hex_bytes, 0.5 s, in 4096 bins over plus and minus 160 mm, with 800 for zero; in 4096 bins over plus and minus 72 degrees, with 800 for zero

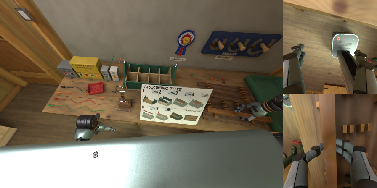R 692 666 218, -16 98 6, 17 -3 98, 26, tips 0 -22 145, 12 21 146, -12 21 147. L -269 713 117, 0 100 0, 100 0 6, 126, tips 0 75 145, 12 -74 147, -12 -74 147. Base. Camera 742, 0 87 50, 100 0 0

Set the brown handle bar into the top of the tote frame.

BD6BD260A7D67FC919E8C800800800800800800800800800800800800800800800000800800800800800800800800800800800800
